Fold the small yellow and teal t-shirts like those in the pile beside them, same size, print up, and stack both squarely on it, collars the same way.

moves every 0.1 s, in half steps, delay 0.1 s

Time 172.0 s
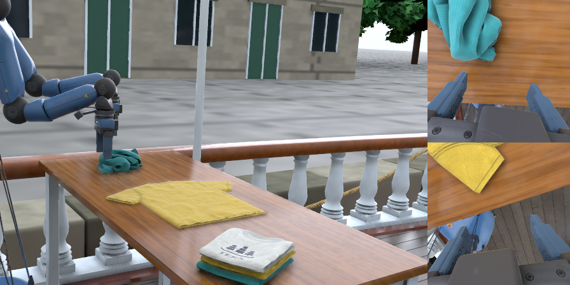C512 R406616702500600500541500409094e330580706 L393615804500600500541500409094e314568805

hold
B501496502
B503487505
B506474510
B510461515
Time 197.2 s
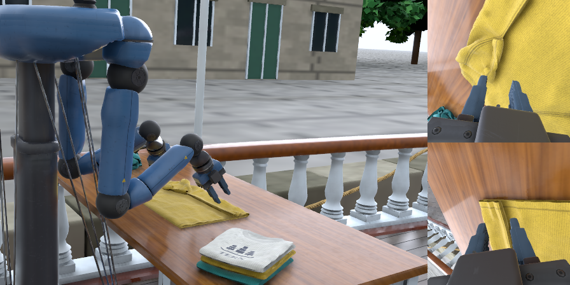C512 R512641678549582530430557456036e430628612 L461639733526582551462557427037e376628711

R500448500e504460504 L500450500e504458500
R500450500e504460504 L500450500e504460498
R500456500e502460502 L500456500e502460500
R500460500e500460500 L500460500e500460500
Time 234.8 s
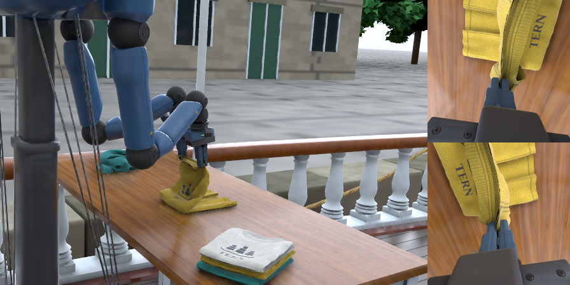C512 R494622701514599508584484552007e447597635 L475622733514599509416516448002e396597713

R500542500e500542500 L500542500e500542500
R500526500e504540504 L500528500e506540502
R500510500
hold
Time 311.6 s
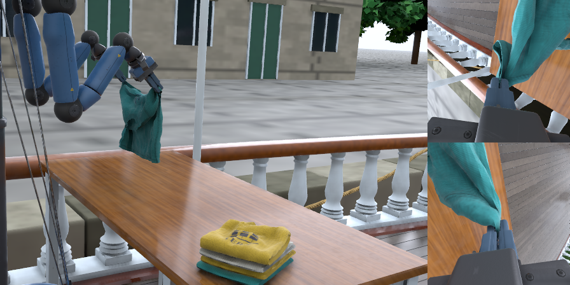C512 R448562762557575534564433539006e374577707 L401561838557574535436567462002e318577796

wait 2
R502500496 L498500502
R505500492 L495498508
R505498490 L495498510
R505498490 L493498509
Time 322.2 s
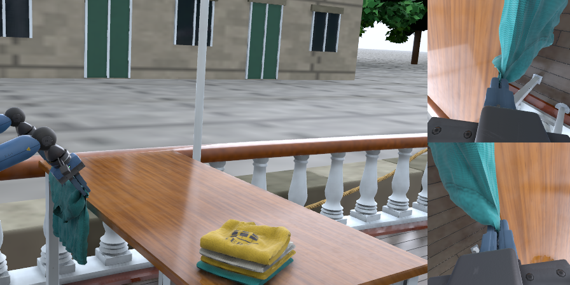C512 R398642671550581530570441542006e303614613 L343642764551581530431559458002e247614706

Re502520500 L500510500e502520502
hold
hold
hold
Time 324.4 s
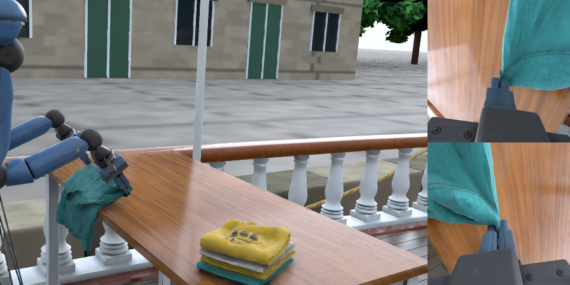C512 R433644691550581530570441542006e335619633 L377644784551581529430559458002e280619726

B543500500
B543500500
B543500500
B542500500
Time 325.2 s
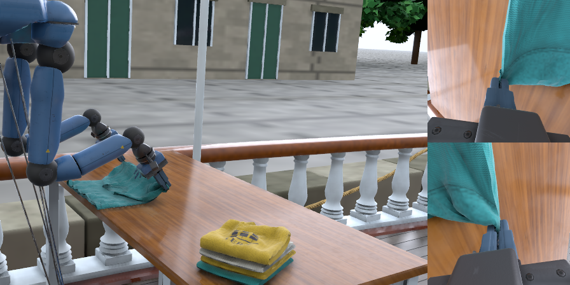C512 R464644710550581530570441542006e367619652 L409644803551581529430559458002e312619745

B532500500
B529500500
B526500500
B522500500
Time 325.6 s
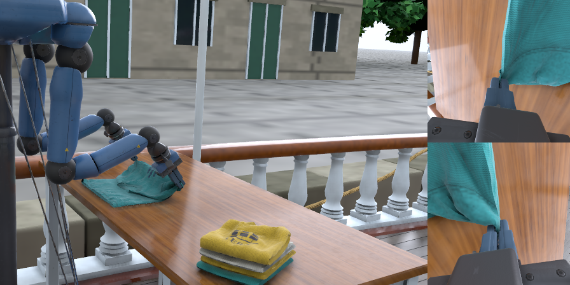C512 R476644717550581530570442542006e380619660 L421644810551581529430559458002e325619752

B519500500
B515500500
B511500500
B507500500
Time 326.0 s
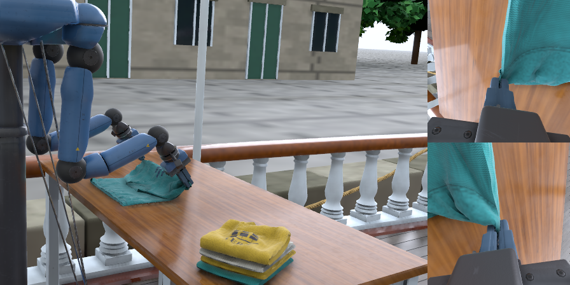C512 R483644721550581530570442542006e387619664 L428644815551581529430558458002e332619757

hold
hold
hold
hold
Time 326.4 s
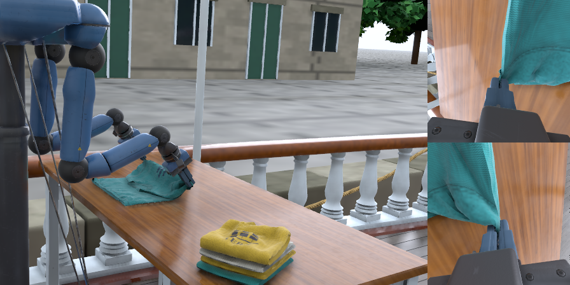C512 R484644722550581530570441542006e389619665 L428644815551581529430559458002e334619758

L500500500
hold
hold
R508510505498500502500 L508510505500500502500
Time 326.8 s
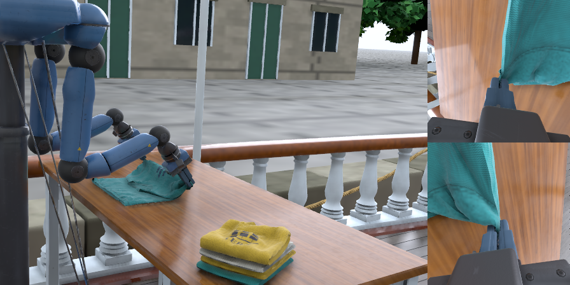C512 R484644722550581530570441542006e389619665 L428644815551581530430559458002e333619758

R515520511498500504500 L517520509498500504500
R519524514496500506500 L523522512498500506500
R519524514496502506500 L521524512497500508500
R517524513495502508500 L519526510497500508500
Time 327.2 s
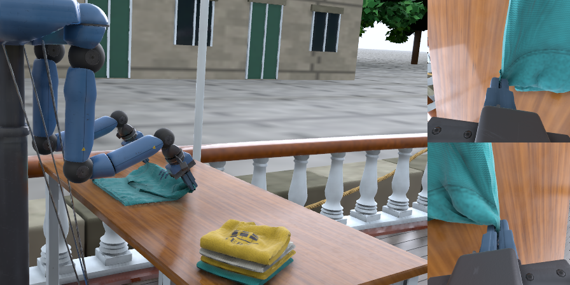C512 R487648724548583528571445543006e392619667 L432648817548583528429556458002e337620760

R515526511495500510500 L515526507495498510500
R513526509493500509500 L513526507493498509500
R511524507493500507514 L513522507493500509518
R508512505496500506500 L508512505
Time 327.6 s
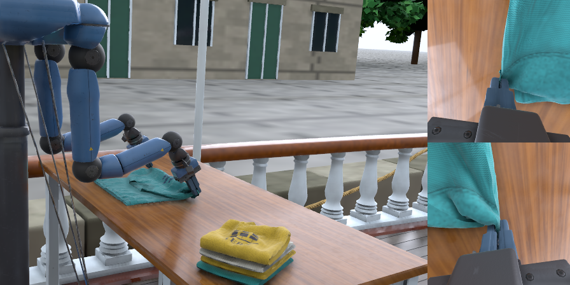C512 R490654727542587525575451545006e399620671 L436654818542587525425549455002e343620764

R504500500498500504534 L502502502500500504538
R500494498 L498496500500500504500
R498494500500500502500 L498492500
R500494498 L498492502498500502500
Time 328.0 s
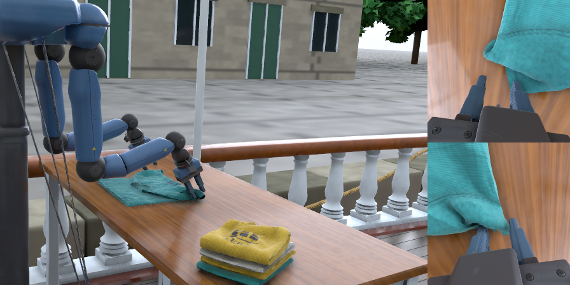C512 R491654727540589523576454545040e401620673 L436654819539589524424546454040e346619765

R502492494498500502500 L498492506
R504490494498500502500 L497492508
R503488492498500504500 L494490506498500502500
R495476488497500508500 L488476499495500508500
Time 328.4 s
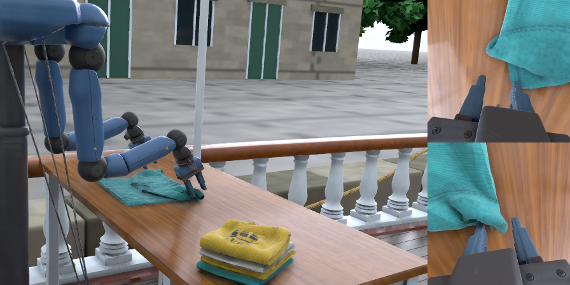C512 R492652726538590522577456546040e402619673 L436652820538590523423545454040e347619766

R487462485495500510500 L480460494495500512500
R483456483493500511500 L478454494493500513500
R483454483491500513500 L476456494491500513500
R485454485491500513500 L476456494491500513500
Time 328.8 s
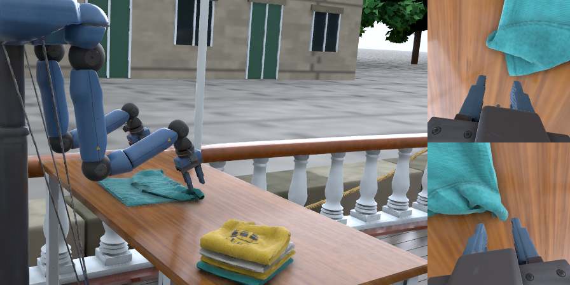C512 R489644722531593519580464548040e405619675 L432644819531593518420536452040e350619768

R485458485493500513500 L480458494493500513500
R491476489495500510500 L488474497
hold
R500500500
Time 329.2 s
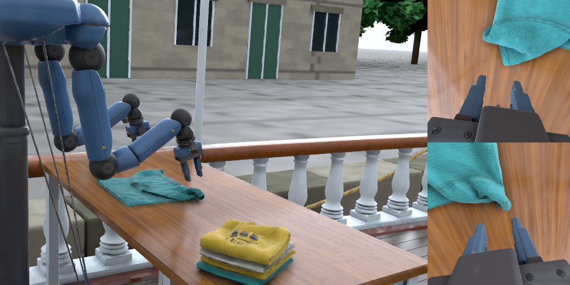C512 R487637720524596514583472549040e411618678 L428637818524596514418528451040e355618771

hold
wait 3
L502500500
hold
hold
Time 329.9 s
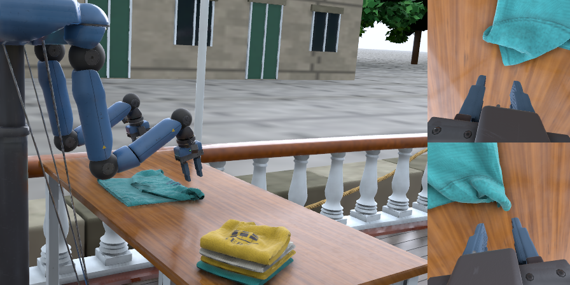C512 R487637720523596514583473549040e411618678 L428637818524596514418528451040e355618771

hold
R479508506496492502500 L498508474500508504500
R459516515494486504500 L496516446499514508500
R452518518494484504500 L493518435497516510500
R452516518494484504503 L493516435497518510503
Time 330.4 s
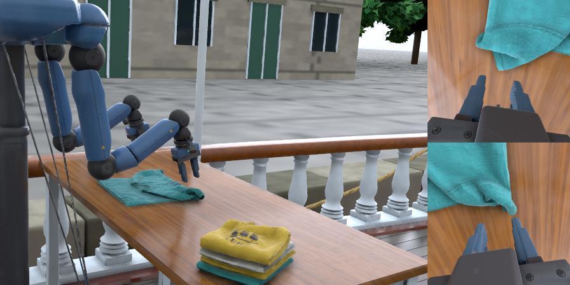C512 R482639722521597513580475554040e409619677 L428639813522597513414525455040e353619769

R452518518492484505500 L495516435499518508500
R454520518492482505500 L495518435499516508504
R454520518494482506500 L495520435497516510500
R455520516494484506500 L495520437497516510500
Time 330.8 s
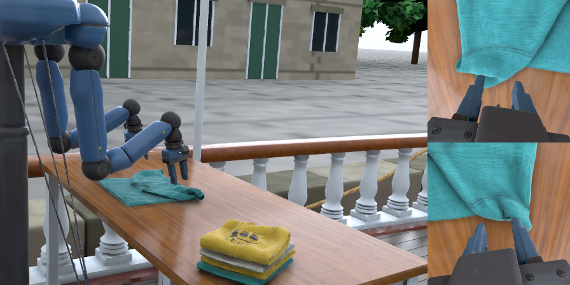C512 R472643726517598510573481565040e405619676 L427643798517598510408519467044e350619766

R459524513493488507500 L496524448497514510500
R465530509493490509500 L495530459495512510500
R469534508493490509500 L495532465493510509500
R473532506495492510500 L495532467495508510500
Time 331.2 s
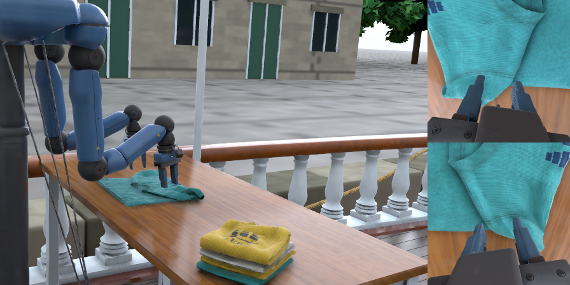C512 R463649729511599506567488573043e402619675 L426648787510599506403511477044e348619764

R482518505498496506500 L498520480
hold
L500498498498500500500
hold
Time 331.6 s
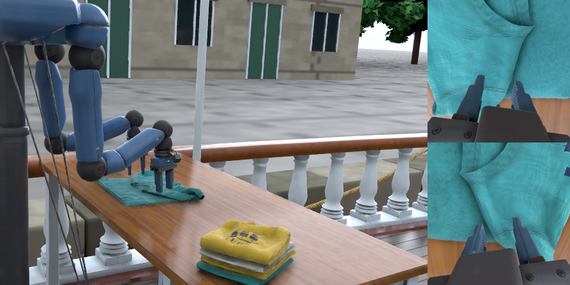C512 R459653730507600503565493576043e401620674 L425653782506600504402506480044e348619764

hold
L500500502
hold
R498504498498498502500 L496504500
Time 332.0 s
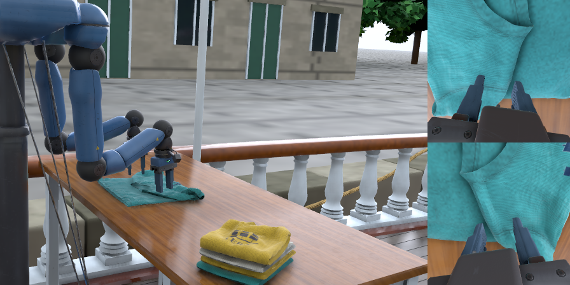C512 R459653730507600504565493576043e401620674 L425653782506600503402506480044e348619764

R494510494498498506500 L490512497498500504500
R494514494497500508500 L490516497496500506500
R496516496 L496516500498500504500
R500514498498500504500 L500514500500500504500
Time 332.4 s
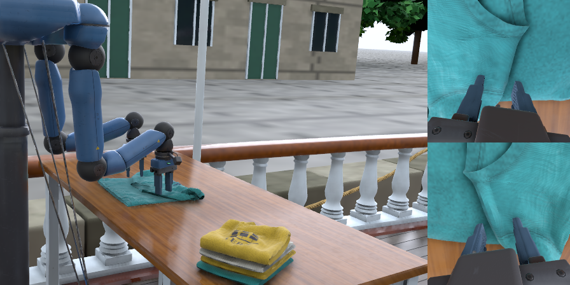C512 R458655729503600502564497576043e402619674 L424656782503600501402503480044e347619764

R500512500 L500512500
R500512500498500502500 L500512500498500502500
R498512500498500502500 L498512500498500502500
R500508502498500502496 L500508500498500502495
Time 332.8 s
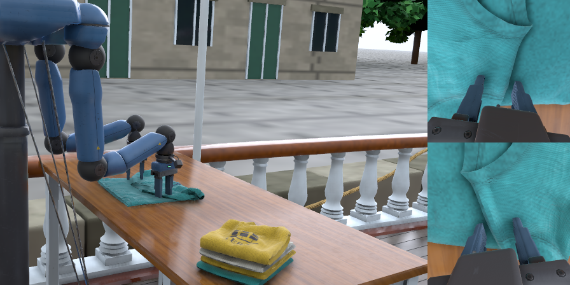C512 R458658728501600500564499577043e402619675 L424659782501600500402501480044e348619764

R502504502 L504504500
R502502502500500500491 L504500500500500500490
R504500504 L504500500
R504500504500500500489 L504500500500500500494
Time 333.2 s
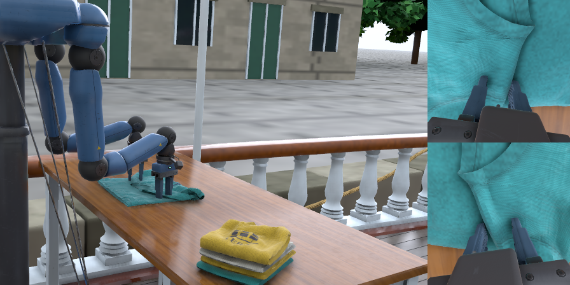C512 R459659729500600500564500577034e403619675 L424659782500600500402500480034e348619764

L504500500
R502498502500500500495 L504500500500500500495
R504498504 L506498502
R504500504500500500495 L506498502500500500495
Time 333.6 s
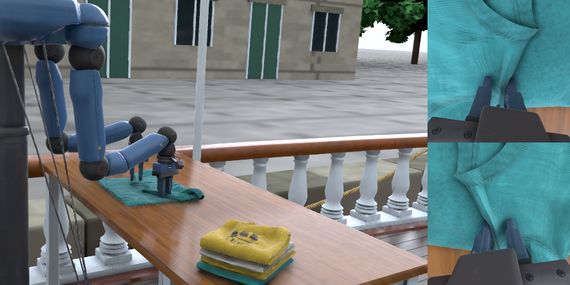C512 R459659730500600500564500577024e403619676 L425659782500600500402500480024e349619764

R502500504 L504500500
R502500504500500500495 L504500500500500500495
R504500502 L504500500
R504500504500500500493 L506500500500500500493
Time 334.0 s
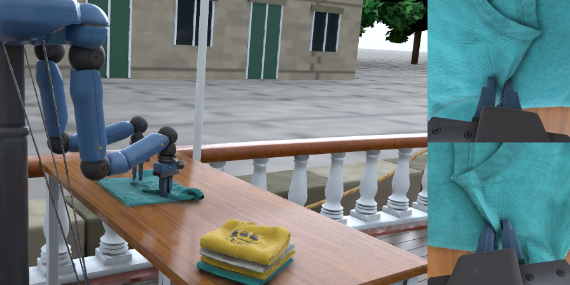C512 R460659731500600499564500577014e404619677 L426659782500600500402500480014e350619765

R505500508500500500493 L510500503500500500493
R506500506500500500495 L510500503500500500495
hold
R502498500
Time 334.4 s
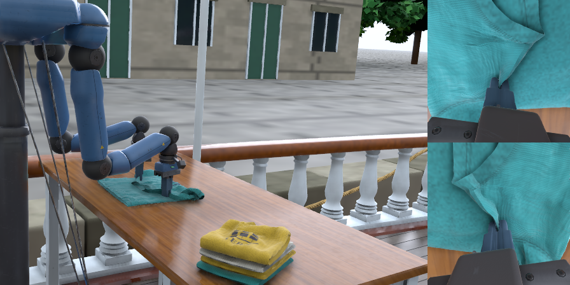C512 R461659732500600499564501577003e405619678 L428660783500600500402500480003e352619765

hold
hold
hold
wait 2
R506482504507506491500 L508478503505496490500
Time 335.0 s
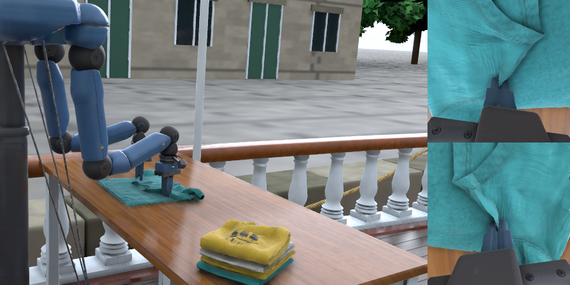C512 R461659732500600499564500577003e405619678 L428659783500600500402500480003e352619765

R513462507513512483500 L515458507511490483500
R517454509513514483500 L519450512512488481500
R521456510511514485500 L521452512509490483500
R527458514509514487500 L529456514507490485500
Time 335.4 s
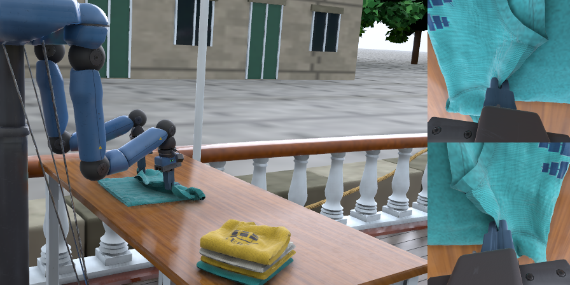C512 R464651734511599507570487570003e404619676 L432651785512599507404513474003e351619765

R531462516509512489500 L535458519505490486500
R533464517509512491500 L536460521505490488500
R535466517509514491500 L538464521503490490500
R537470519509514493500 L540468521503488490500
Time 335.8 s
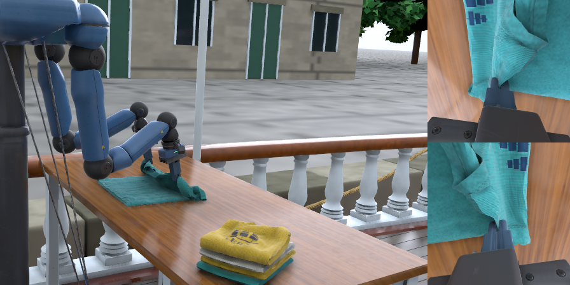C512 R471643737520597512575477562003e406619679 L439642789520597512408523467003e355619766

R538474521506512494500 L542472523503488492500
R542478521506512496500 L546478526500490494500
R544482522506514498500 L548482526498490494500
R544488524504514500500 L550486526498490496500
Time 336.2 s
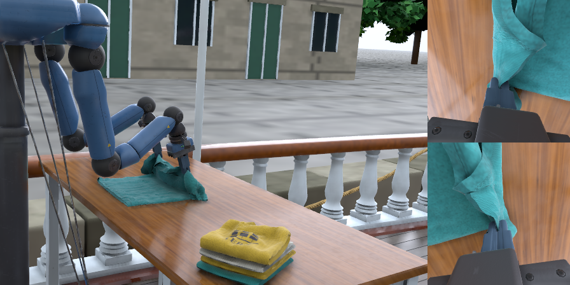C512 R480638742525596515580471553003e412618684 L449636794524596515413528460003e364617768

R544492524502512502500 L550490526498490498500
R544498524502512504500 L550496526496490500500
R544502524502512506500 L548502526496490502500
R544506522502514506500 L548508526496490504500
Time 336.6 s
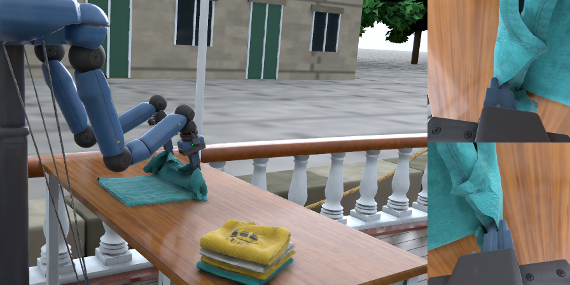C512 R490637747524596514585472544003e420615690 L460635800524596514416528453003e375613772

R542510521499514508500 L548512526494488504500
R540516521497512510500 L546516526494488506500
R538520521497512510500 L544522524493490507500
R536524521497514512500 L540526521491490509500
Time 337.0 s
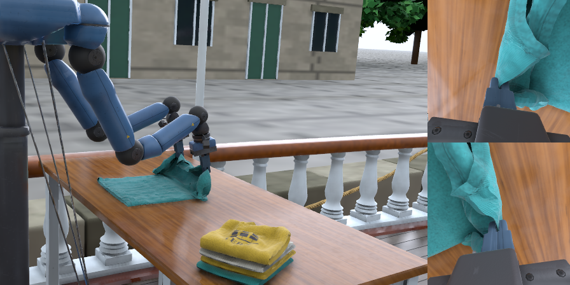C512 R499640752518598511591479536003e429610697 L471638806518598512420522445003e386607776

R537528519495514514500 L538530521491490511500
R533532517493512515500 L537534519491490513500
R529534514493512515500 L535536519489490515500
R527536514493514515500 L529540516489488513500
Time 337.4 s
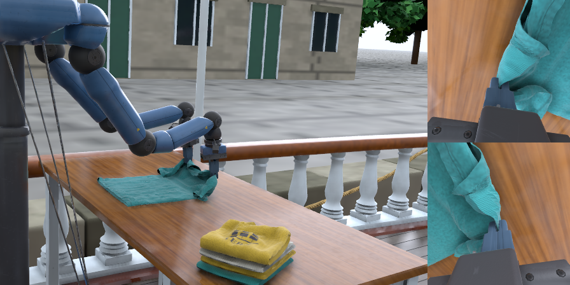C512 R507647756508600505596491527003e439603703 L479646810508600505423510438003e398598781

R523538512493514513500 L525542514491488511500
R517540509495514508500 L519544512495490508500
R513538507498512502500 L515540507500490504500
R506522502500508500500 L506526502
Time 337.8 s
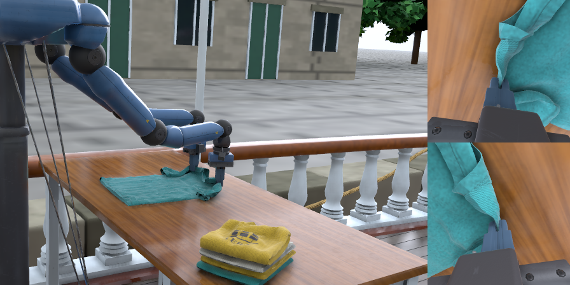C512 R512656759500600500599500517003e448594709 L485655813500600500428500431003e409584786

R502504500
L498500500
R498498500
hold
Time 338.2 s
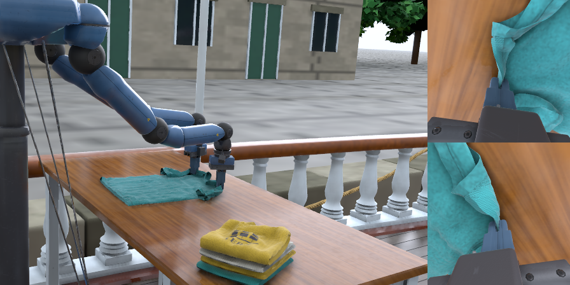C512 R513657759500600500599500515003e449592710 L485657814500600501429500430003e412581787

hold
hold
hold
hold
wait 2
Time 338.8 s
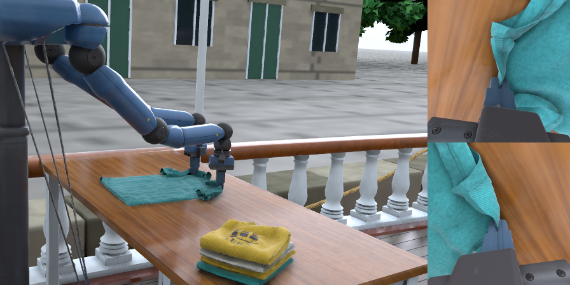C512 R512657759500600500599500515003e449592710 L485657814500600501429500430003e412581787

R502500500500500496511 L502500500502500496511
R506500500501500490525 L504502502505500492525
R506502500501500488500 L502502504507500493500
R504500500501498488500 L502500504509498491500
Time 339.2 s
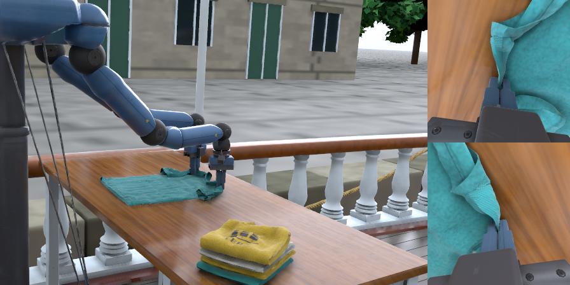C512 R513658759505600501599495515012e448594710 L486658814503600503429504430013e410584786

R502502500501498490500 L502502502507498493500
R502504502501500490500 L502504500506500494500
R510502503501500492500 L509502507506500494500
R520500504503500492500 L513502515504500494500
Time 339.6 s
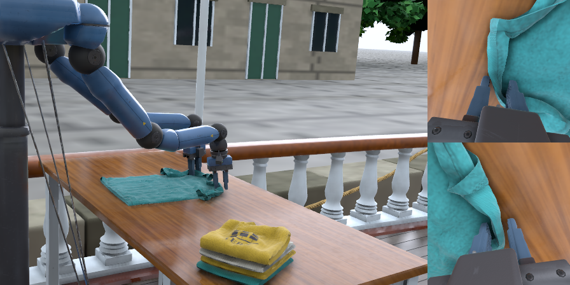C512 R514658759512599501598488516028e445597708 L486658814508599508430512430028e407588784

R526498504503500492500 L519498520504500494500
R526500502501500492500 L519498518506500494500
R526498502501500492500 L519496518507500493500
R526498504501500492500 L517498517504500494500
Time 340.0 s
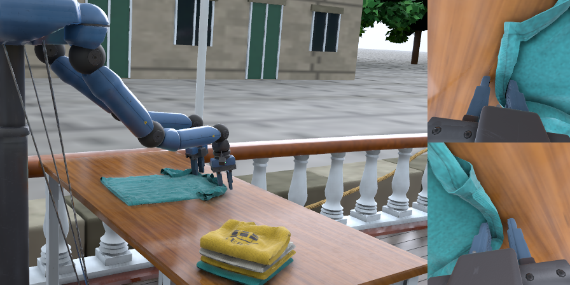C512 R520658760518598503597482516028e446595709 L490658818513598512430518430028e408586785

R524498504501500492500 L517498517504500494500
R524498504501500492500 L519498520506500494500
R526498504503500492500 L517500517506500494500
R526498504503500492500 L519498518506500494500
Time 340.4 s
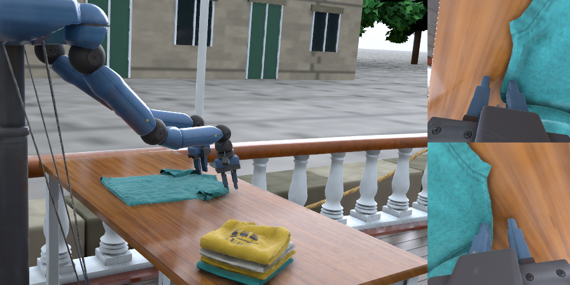C512 R525658761524597503596476515028e448593710 L494658823517597516431523431028e411582787

R524498504500500494500 L519498518506500494500
R522494504500500494500 L517494515504500494500
R508478501 L506478506
R490462497500500498500 L494460496
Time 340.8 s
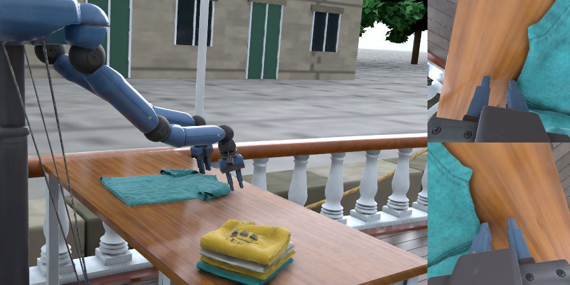C512 R530657762528596504595472515028e451590711 L498657826520596520432528432028e414577788

R482452497 L485452487
R482454497 L485454487
R488472497 L493472491
hold
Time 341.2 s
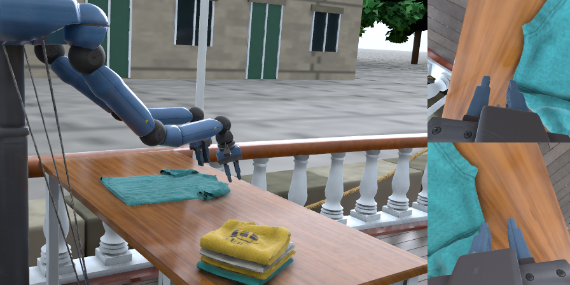C512 R527647761529596504594471515028e447594709 L496647824521596520432529432028e408586786

L500502500
hold
hold
hold
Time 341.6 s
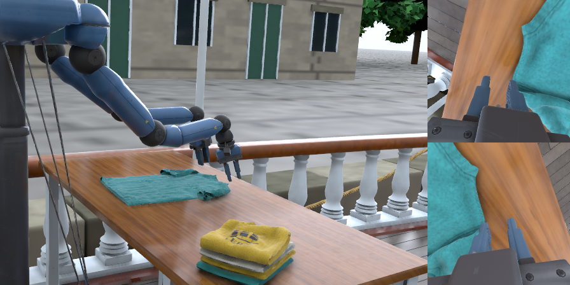C512 R527648761529596504595471515028e447595709 L496647824521596520432529432028e408586786

R498496500 L498498498
L498498498
hold
hold
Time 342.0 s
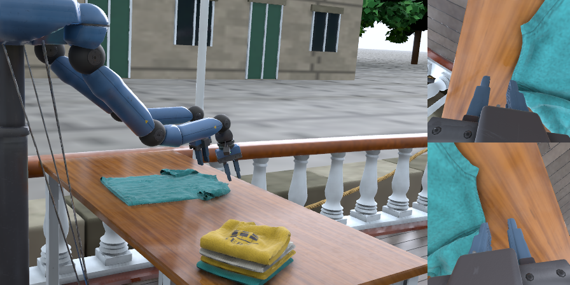C512 R527647761529596504594471515028e447594709 L495647824521596520432529432028e408587786

R489498493502514502500 L488498495496486500500
R477498486506526506503 L477496488494470500503
R473498484506530506500 L473498484492464499500
R475496482506530506505 L475498484490466499505
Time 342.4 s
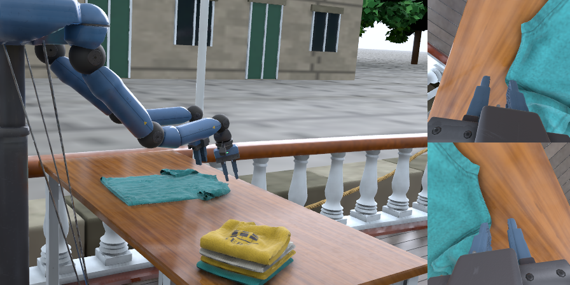C512 R524647759526596503596474502028e446596708 L492647822518596520443527422028e406589785

R473498482505530508500 L475498486490466499500
R475498484505530508507 L475500486492464499507
R473500484505530508500 L475498486492464499500
R473500484503530508500 L475498486490466499500
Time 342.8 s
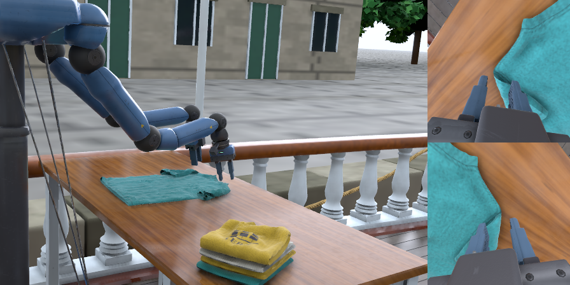C512 R518647756521598502596479479035e443599706 L487647819514598517466521408035e403592783

R475496484504530506500 L475498484490466499500
R473496484506530506503 L475498484492466499504
R473498482505530508500 L475498484492466501500
R475498482505528508500 L477498486490464501500
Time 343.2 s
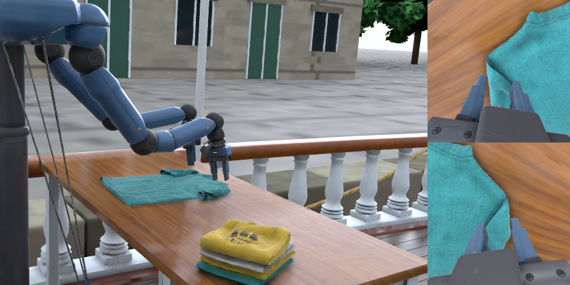C512 R512646752516599501589486457038e441602704 L481646815510599514492515401039e400596782

R475500484506528506500 L477498486490464499500
R475498484506530506504 L475498484490466499503
R473498484505530508500 L475498484492466499500
R473498486505530508500 L475498484492466499500
